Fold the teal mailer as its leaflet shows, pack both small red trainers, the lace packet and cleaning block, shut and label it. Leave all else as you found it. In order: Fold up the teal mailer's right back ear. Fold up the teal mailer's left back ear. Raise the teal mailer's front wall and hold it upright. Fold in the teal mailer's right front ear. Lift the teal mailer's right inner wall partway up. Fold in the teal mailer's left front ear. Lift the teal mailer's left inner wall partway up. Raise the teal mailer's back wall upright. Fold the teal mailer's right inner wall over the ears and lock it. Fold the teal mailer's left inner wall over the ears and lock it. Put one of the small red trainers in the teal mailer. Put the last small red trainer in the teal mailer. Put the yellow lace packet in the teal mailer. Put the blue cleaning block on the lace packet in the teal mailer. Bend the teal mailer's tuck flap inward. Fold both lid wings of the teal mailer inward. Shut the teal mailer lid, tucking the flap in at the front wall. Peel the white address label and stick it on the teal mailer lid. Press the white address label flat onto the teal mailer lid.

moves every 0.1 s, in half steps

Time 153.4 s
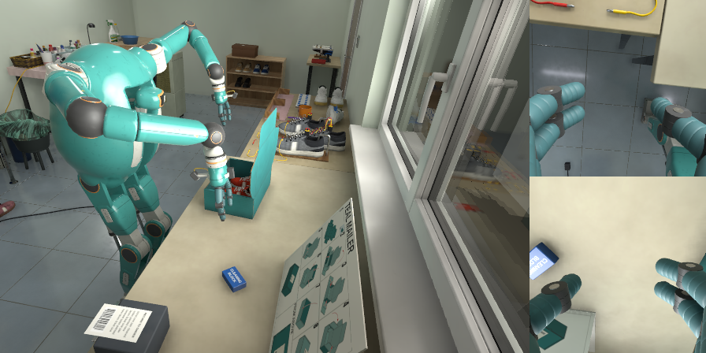C530 R481653453516598491503509600066t500458646i512541647m488541647e404577430 L463647628520598497487500401059t500538645i512463646m488462646e412555684

R509502458501538493500
R508504457501538493500
R509506455500538494500
R509504455501538496500
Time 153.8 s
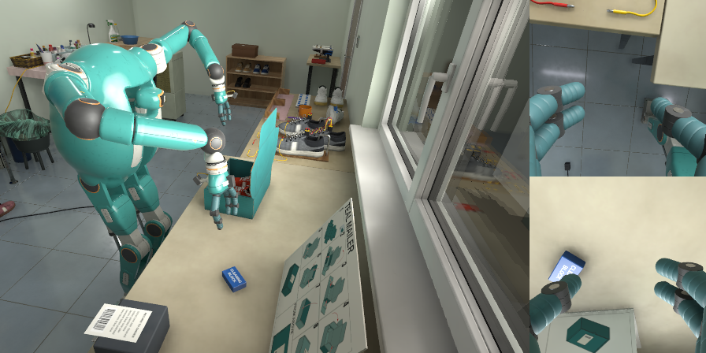C530 R483654444518597486531507595066t500458646i512541647m488541647e403578429 L463647628520598497487500401059t500538645i512463646m488462646e412555684

R508504457502538494500
R508504457501538493500
R509504455500538494500
R511506457500538494500
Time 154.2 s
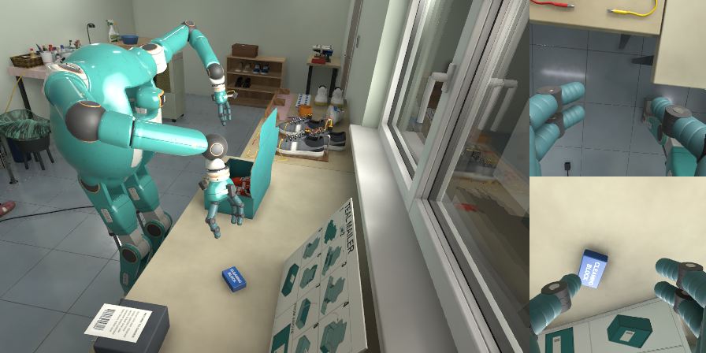C530 R485655433517597482560504580066t500458646i512541647m488541647e403579429 L463647628520598497487500401059t500538645i512463646m488462646e412555684

R509508458500538494500
R509510458500538494500
R509512455501536493500
R510526451501530496500e514514512
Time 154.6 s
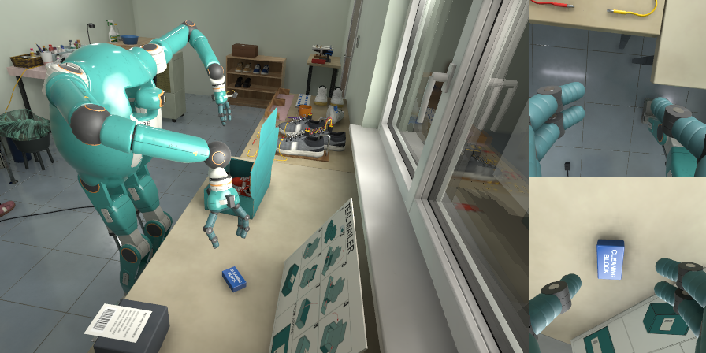C530 R487658423516596478580501560066t500458646i512541647m488541647e405582431 L463647629520598497487500401059t500538645i512463646m488462646e412555684

R510538451500522497500e517522517
R507530470500510497500e511518512
R502510488
hold
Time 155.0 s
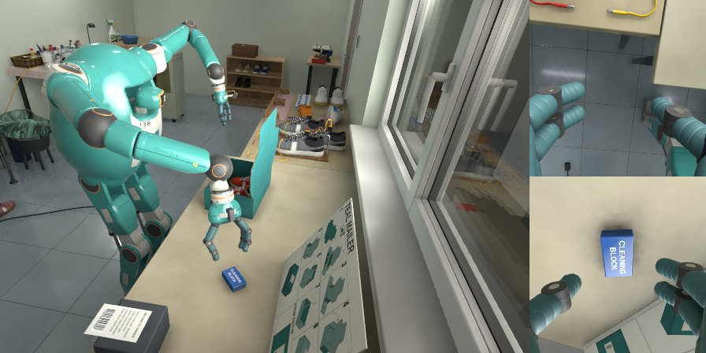C530 R488663417515596477584500555066t500458646i512541647m488541647e407585433 L463647628520598497487500401059t500538645i512463646m488462646e412555684

hold
R510530485
R519560471
R518574473
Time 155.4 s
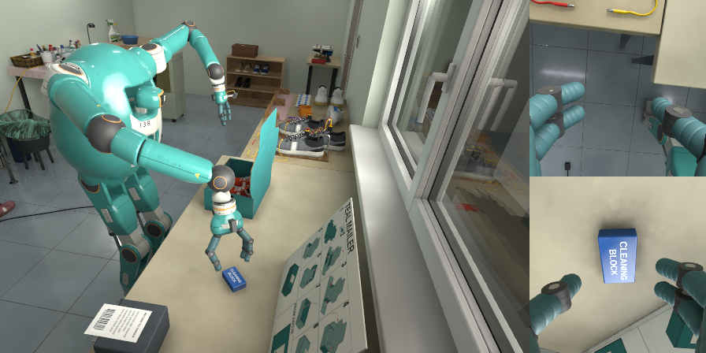C530 R490669415515596477584500555066t500458646i512541647m488541647e410590436 L463647629520598497487500401059t500538645i512463646m488462646e412555684

R515564479
R510554485
R506542492
R503524497
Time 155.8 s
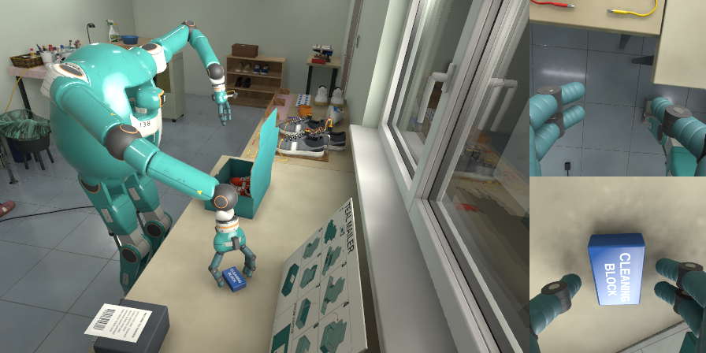C530 R492682411515596477584500555066t500458646i512541647m488541647e416599445 L463647629520598497487500401059t500538645i512463646m488462646e412555684

hold
hold
Rt500504500i500496500m500496500
Rt500505500i500495500m500495500
hold
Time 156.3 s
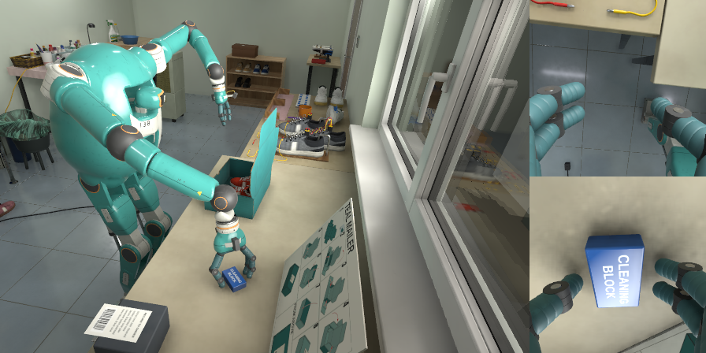C530 R492682411516596477584499555061t500461646i512540647m488539647e416600446 L463647629520598497487500401059t500538645i512463646m488462646e412555684

Rt500505500i500495500m500495500
Rt500505500i500495500m500495500
Rt500505500i500495500m500495500
Rt500506499i500495500m500495499
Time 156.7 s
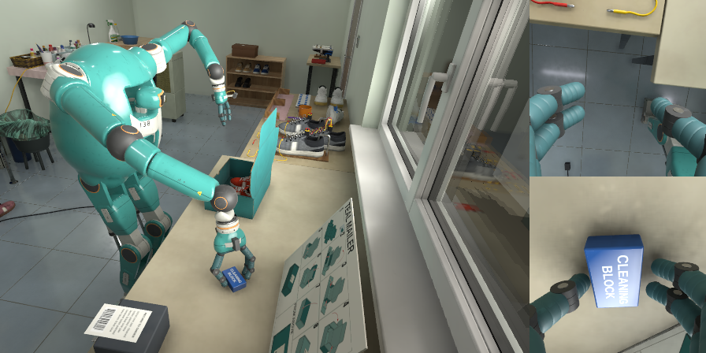C530 R493682411516596477584499555051t500467646i512537646m488533647e416600446 L463647629520598497487500401059t500538645i512463646m488462646e412555684

Rt500506499i500495500m500494499
Rt500506500i500495500m500495500
Rt500505500i500499500m500495500
Rt500501500m500500501
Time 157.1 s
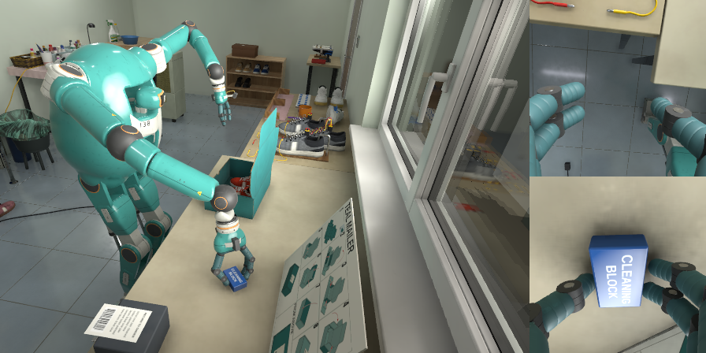C530 R492682411516596477584499555042t500473646i512535646m488529647e416600446 L463647629520598497487500401059t500538645i512463646m488462646e412555684

Rt500503499i500497500m500497499
Rt500506498i500494499m500494498
Rt500508498i500493499m500492498
hold
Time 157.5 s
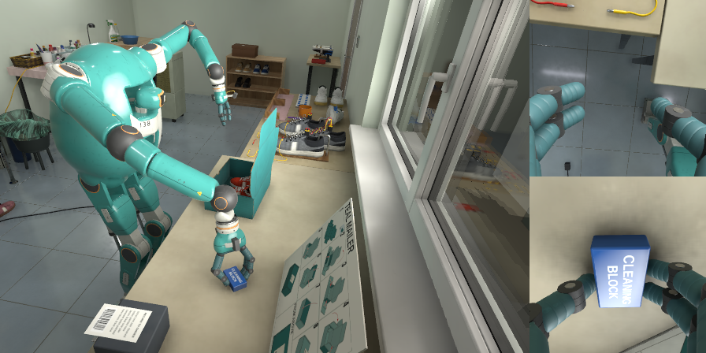C530 R492682411515596477584500555038t500474645i512531646m488528646e416600446 L463647629520598497487500401059t500538645i512463646m488462646e412555684

Rt500508498i500496500m500491498
Rt500508498m500490498
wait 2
R493482515
R486464532500502500500
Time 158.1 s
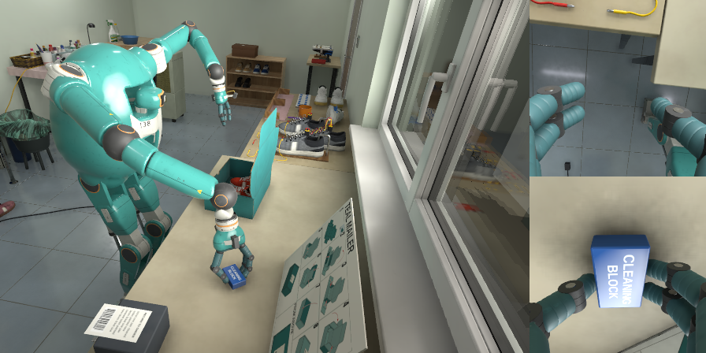C530 R491680413515596477584500555038t500474645i512530646m488528646e415598443 L463647629520598497487500401059t500538645i512463646m488462646e412555684

R475454555500504500500t500507498i500498500m500491498
R467460577500506500500t500505499i500499500m500492499e467450456
R463464587500514500500t500506499e476454469
R465466591502524501500t500507498i500498500m500491498e490464484
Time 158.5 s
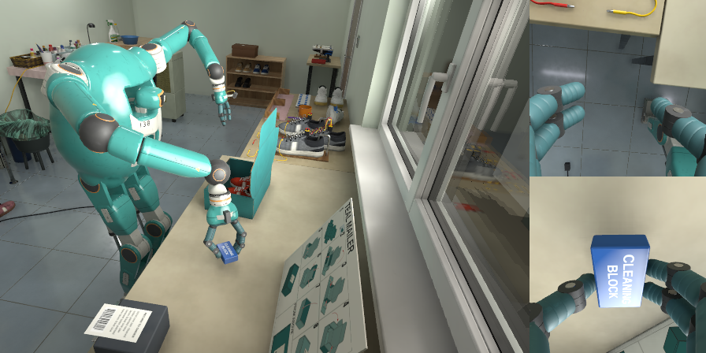C530 R485671429514596475588500548038t500474645i512530646m488528647e407588434 L463647628520598497487500401059t500538645i512463646m488462646e412555684

R466466592502530501500t500508498
R469464592502532501500i500497500m500490498
R473460590500534500500t500508498
R476460593500534500500
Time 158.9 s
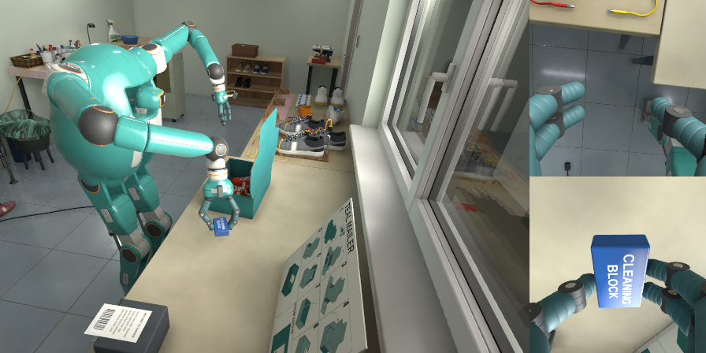C530 R479664446508596473596499529038t500474645i512530647m488528647e408583433 L463647628520598497487500401059t500538645i512463646m488462646e411555684

R481460594502532501500
R487458596502532501500t500507498i500499499m500492498
R494462594500532500500t500506499e542486541
R501466595500532500500e547488550
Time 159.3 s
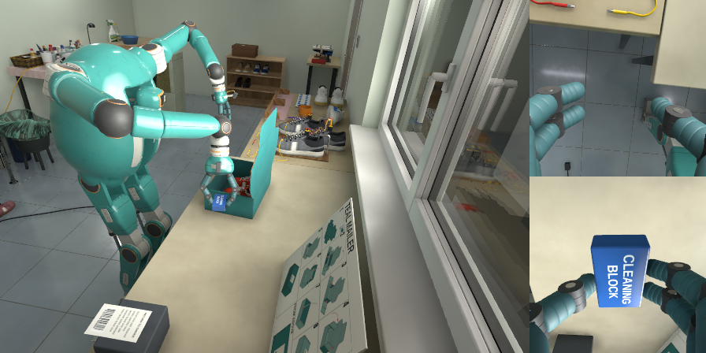C530 R475654469501596472600499502038t500474645i512530646m488528647e415580440 L463647628520598497487500401059t500538645i512463646m488462646e412555684

R509474597502532501500i500499500e550496561
R515482599502532501500m500493498e554502569
R524490599500530500500
R529500596500528500500
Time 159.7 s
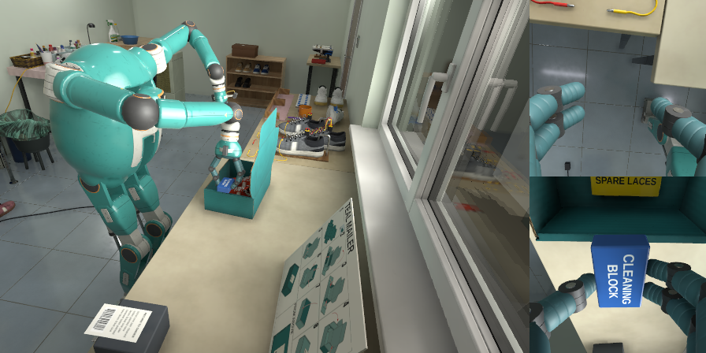C530 R479651490494596473598500479039t500474646i512531646m488528647e426580454 L463647629520598497487500401059t500538645i512463646m488462646e412555684

R530522588500518500500
R528542576
R518536544
Ri500498500m500491498
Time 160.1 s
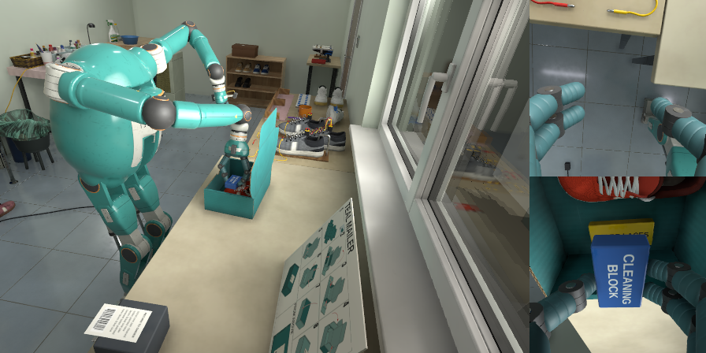C530 R484657503492596473597500474039t500474646i512531646m488528646e433586469 L463647629520598497487500401059t500538645i512463646m488462646e412555684

R500500500i500499500m500492498
R498500499
R500504500
R500534500500496500500
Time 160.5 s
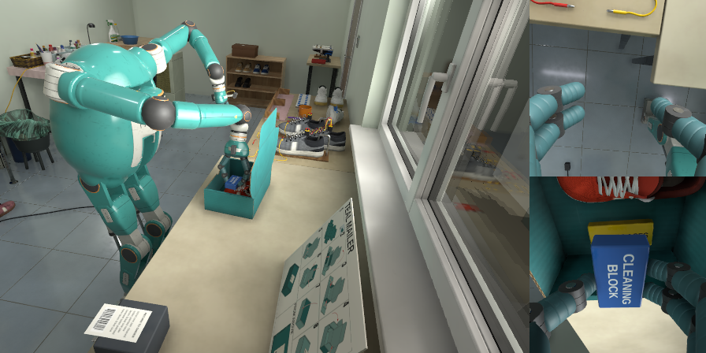C530 R484658503493596473597500475038t500474646i512531646m488528646e432586469 L463647628520598497487500401059t500538645i512463646m488462646e412555684

R500568500500492500500
R501578498500492500500
R503566500e499532517
R500552500e498522514
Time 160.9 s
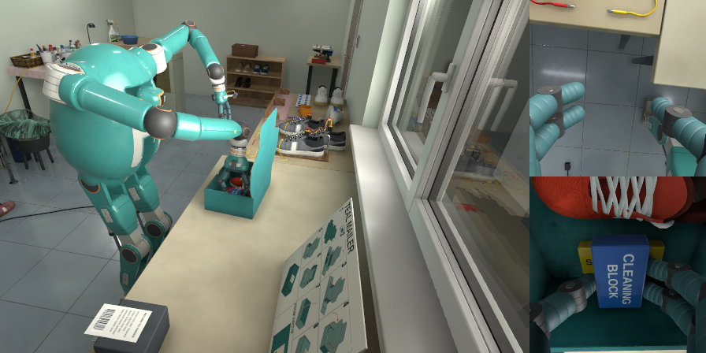C530 R484673503494596473598500479038t500474646i512531646m488528646e432594472 L463647628520598497487500401059t500538645i512463646m488462646e412555684

R499540502500500500500t500505499m500494499
R498524499t500502500m500498500
Rt500499500i500501500m500501500
Rt500498500i500503500m500502500
Rt500497500i500504501m500503500
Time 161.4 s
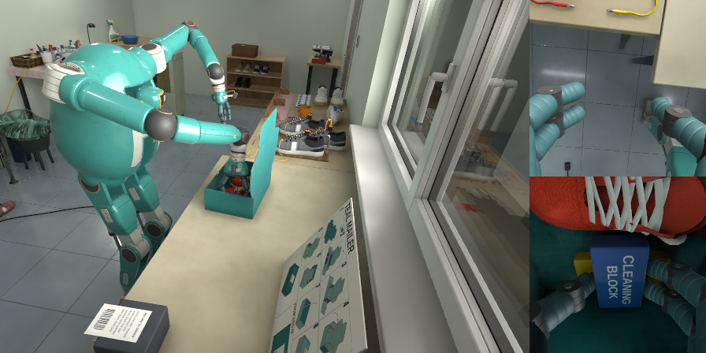C530 R484677503494596473598500479041t500472646i512531646m488530647e432596474 L463647629520598497487500401059t500538645i512463646m488462646e412555684

Rt500496500i500506501m500504500
R500502500t500490500i500511501m500507500
Ri500512501m500505500
Ri500512501
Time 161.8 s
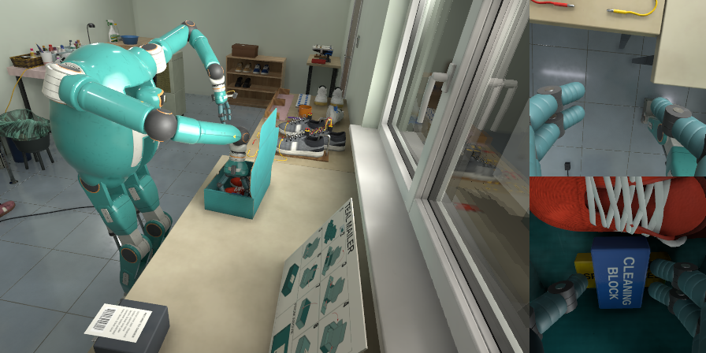C530 R484677503494596473598500479056t500463646i512537646m488536647e432596474 L463647629520598497487500401059t500538645i512463646m488462646e412555684

Ri500511500
R500500497i500509500m500501500 L503496497t500497500i500503500m500503500
R500476497i500507500 L516474482496496505500t500490500i500505500m500511500
R498448499 L528450464494490510500t500493500
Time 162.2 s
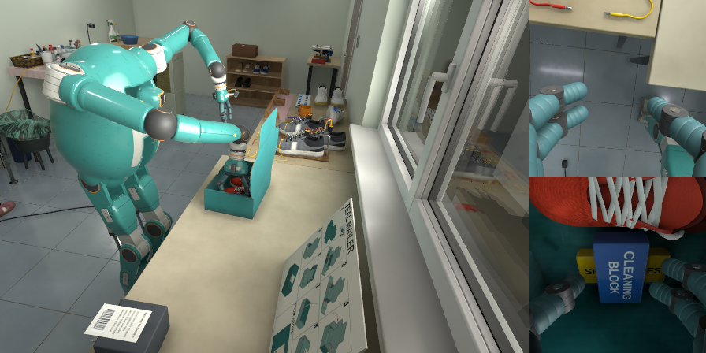C530 R483674503494596473598500479063t500462646i512547646m488536647e432596473 L465643626518598496490498401049t500533645i512466647m488468646e413555684

R500430500i500496500 L536446454489482517500t500495500i500505500m500505500
R498430499t500504500i500497500m500497500 L537458453486478522500t500496500i500505500m500503500
R500430494500494500500t500505500i500488500m500495500 L539466451484476525500t500497500i500505500
R499432489500486500500t500505500i500488500 L538468449482476524500i500502500m500503500
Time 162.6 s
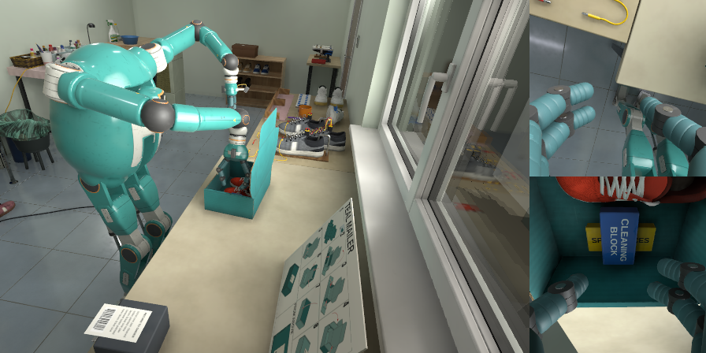C530 R483660503495596473598500480057t500465646i512542647m488535647e432588469 L471635617505599489505488401040t500529645i512471647m488472646e423553678

R499446486501476498500t500506500i500488500m500495500e493460471 L536468449482476524500i500502500m500501500
R496464486501468498500t500506500i500489500m500495500 L536468449484474525500
R496474486501464498500i500495500m500495500 L536468449484474525500
R498478487501464498500i500495500 L534470450483476523500
